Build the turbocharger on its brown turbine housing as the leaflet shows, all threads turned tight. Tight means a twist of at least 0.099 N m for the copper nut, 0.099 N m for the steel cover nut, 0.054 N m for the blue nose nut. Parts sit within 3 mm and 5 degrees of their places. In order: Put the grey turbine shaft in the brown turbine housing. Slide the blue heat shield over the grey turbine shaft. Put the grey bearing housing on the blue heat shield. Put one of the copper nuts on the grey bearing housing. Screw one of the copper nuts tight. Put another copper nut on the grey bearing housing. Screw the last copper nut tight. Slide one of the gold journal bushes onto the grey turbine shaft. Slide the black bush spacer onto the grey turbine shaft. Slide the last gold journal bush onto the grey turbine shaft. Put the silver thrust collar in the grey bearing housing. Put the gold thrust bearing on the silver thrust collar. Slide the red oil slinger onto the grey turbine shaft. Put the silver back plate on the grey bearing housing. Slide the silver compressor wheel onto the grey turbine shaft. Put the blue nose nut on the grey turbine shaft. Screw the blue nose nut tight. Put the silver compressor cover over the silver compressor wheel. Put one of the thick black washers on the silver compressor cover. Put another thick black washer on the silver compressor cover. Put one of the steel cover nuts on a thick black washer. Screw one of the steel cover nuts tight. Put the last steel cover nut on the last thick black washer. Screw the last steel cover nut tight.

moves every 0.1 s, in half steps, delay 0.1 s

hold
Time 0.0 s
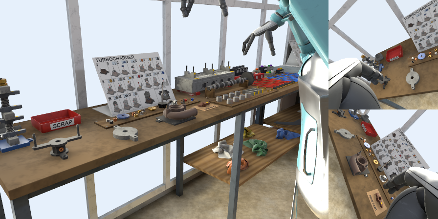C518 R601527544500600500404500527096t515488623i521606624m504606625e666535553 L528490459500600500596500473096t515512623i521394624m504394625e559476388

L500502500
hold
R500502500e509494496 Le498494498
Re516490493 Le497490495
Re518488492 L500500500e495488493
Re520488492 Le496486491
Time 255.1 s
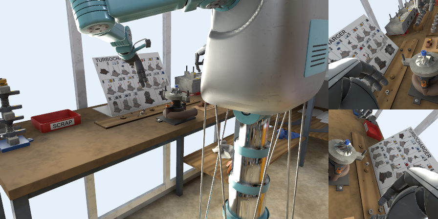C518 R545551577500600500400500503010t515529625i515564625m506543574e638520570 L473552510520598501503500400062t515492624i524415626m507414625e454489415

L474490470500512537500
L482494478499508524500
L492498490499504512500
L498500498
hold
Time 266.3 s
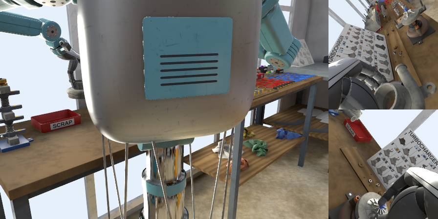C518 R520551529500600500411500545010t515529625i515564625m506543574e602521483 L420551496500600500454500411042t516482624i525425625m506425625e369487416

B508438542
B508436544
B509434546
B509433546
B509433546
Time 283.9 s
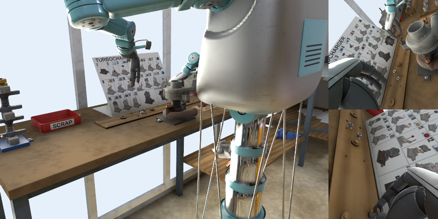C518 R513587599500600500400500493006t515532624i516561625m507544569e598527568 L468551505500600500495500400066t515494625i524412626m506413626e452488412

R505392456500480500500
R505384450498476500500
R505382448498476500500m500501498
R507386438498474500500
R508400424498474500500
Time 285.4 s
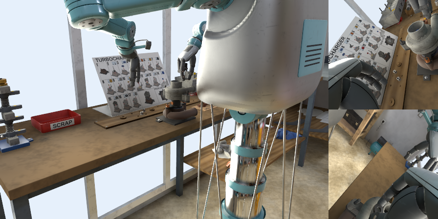C518 R521554530500600501424500435006t516532624i516562625m507545565e602531565 L468551505500600500495500400066t515494625i524412626m506413626e452488412

R503530478
R502524492
R500514500500500500500
R500506502
hold
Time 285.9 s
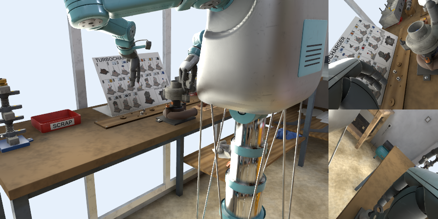C518 R522562524500600500427500432006t516532624i516562625m507545565e603534562 L468551505500600500495500400066t515494625i524412626m506413626e452488412

hold
R502504500
R504508501
R504514501
R502518500
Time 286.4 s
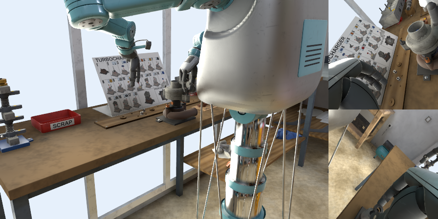C518 R522563524500600500427500432006t516532624i516562625m507545565e603534561 L468551505500600500495500400066t515494625i524412626m506413626e452488412

R500522500
R500520500
R500512500
hold
hold
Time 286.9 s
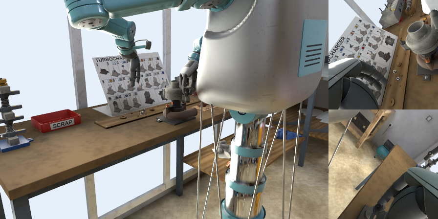C518 R522567524500600500427500432006t516532624i516562625m507545565e605535560 L468551505500600500495500400066t515494625i524412626m506413626e452488412

hold
Lt499502500i499497500m500505498
Lt500507500i497491500m499520490
Lt500513500i494486499m499539470
Lt500515499i493486498m500536456
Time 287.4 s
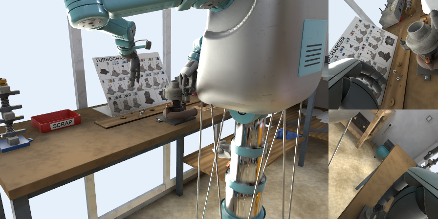C518 R522567524500600500427500432006t516532624i516562625m507545565e605535560 L468551505500600500495500400067t515498625i522406626m505427619e452488412

Lt500511498i495491498m501521461
hold
Lm501501492
hold
Rt500505499i501495499 Lt500493501i499503501m500500499
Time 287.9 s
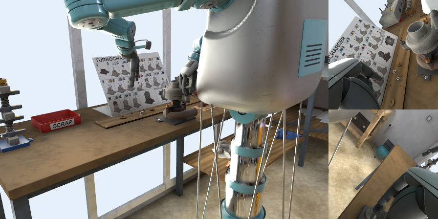C518 R522567524500600500427500432006t516532624i516562625m507545565e605535560 L468551505500600500495500400071t515512623i516395624m506456575e452488412

Rt500502500i500498500 Lt500487501i499508501
Rt500499500i500501500 Lt500484501i500512501
Rt500499500i500501500 Lt500487500i500512500
Rt500498500i500502500 Lt500487500i500512500
Rt500498500i500502500 Lt500486500i500512500
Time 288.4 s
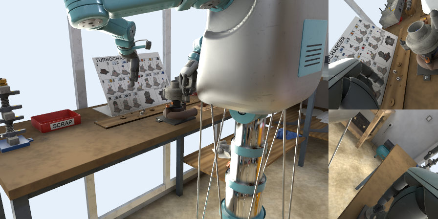C518 R522567524500600500427500432009t516531624i516564626m507545565e605535560 L468551505500600500495500400047t515494624i515409625m506456574e452488412

Rt500495500i500505500m500500502 Lt500485500i500513500
Rt500495500m500501503 Lt500488500i500512500
Rm500499507 Lt500491500i500512500
Rm499499507 Lt500492500i500512500
Lt500500499i500504500
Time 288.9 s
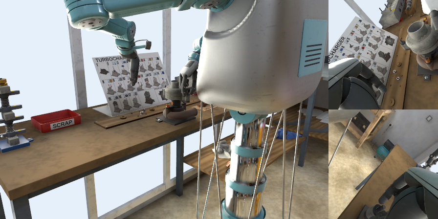C518 R522567524500600500427500432016t516526624i516569626m507544570e605535560 L468551505500600500495500400019t515476624i515428625m506456574e452488412

Rt499499500 Lt501486496i502515496m500500498
Rm500500502 Lt500498500i500504500m500500501
Lm500500501
Lt500503501i499498501m500500501
Lt501485496i502515495m500500498
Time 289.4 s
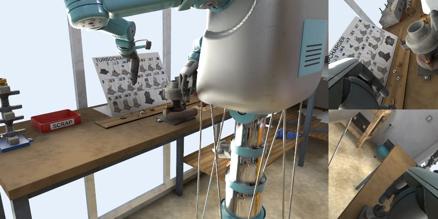C518 R522567524500600500427500432017t515525624i516569626m506543574e605535560 L468551505500600500495500400010t515471624i515436625m506456574e452488412

R500498500 L500502502t500500501i500499500m500500499
R500486500 L501510513500498500500t500495499i500505499m500500499e495500513
R500470502 L502520527500496500500t499508502i498491502m500500501
R504458511500504500500 L503538554500492500500t500505501i499495501
R509450524500512500500 L504556577500490498500
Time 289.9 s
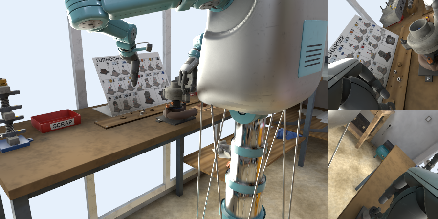C518 R522562525500600500426500433017t515525624i516569626m506544574e604534562 L468555511500600500499500400006t515469624i515438625m506456574e451490419

R523450554500524500500 L506568593500488500500
R537456586500536500500 L506576604500488500500
R547470606500546500500 L507580608502486500500
R550482617500550500500 L506578604502486500500
R552490620500550500500 L506574585502488502500
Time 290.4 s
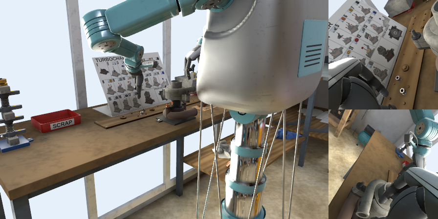C518 R532552548500600500408500462017t515525624i516569626m506544574e620527569 L470575538501600499510499401009t515471624i515437625m506456574e456505446

R550494619500548500500 L505568564502492502500e538536570
R546496610500544500500 L501554535
R541498595500540500500 L499540512502498500500
R529500566502528498500 L500522502
R518500541502518498500 L498506500
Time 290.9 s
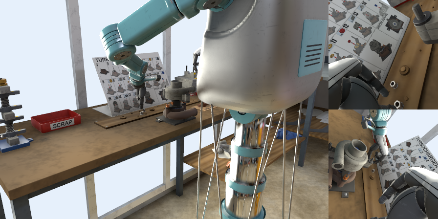C518 R543551574500600500400500497017t515525624i516569626m506544574e635520571 L470588547501600500514500401009t515471624i515437625m506456574e462512456

R508500520
R503502507500502500500
L500500500
hold
L500502500
L500510500
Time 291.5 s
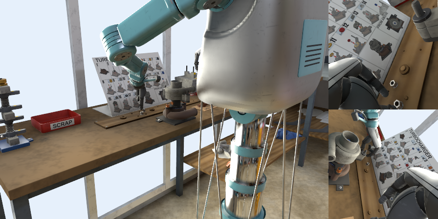C518 R545551577500600500400500502017t515525624i516569626m506544574e638518571 L470588547500600500514500401009t515471624i515437625m506456574e462512456

L502518500
L502524500
L502528500500500502500
L500524500
L500518500t500497500i500501500
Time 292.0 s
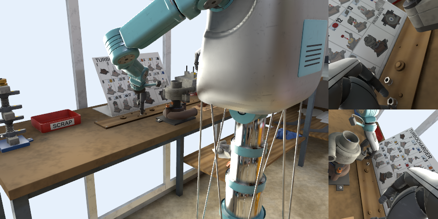C518 R545551577500600500400500502017t515525624i516569626m506544574e638518571 L470594547500600500514500401009t515471624i515437625m506456574e464515458

L500510500t500495500i500503500
Lt500495500
Lt500495500i500503501
L500502500t500495500i500504501
Lt500495500i501505500
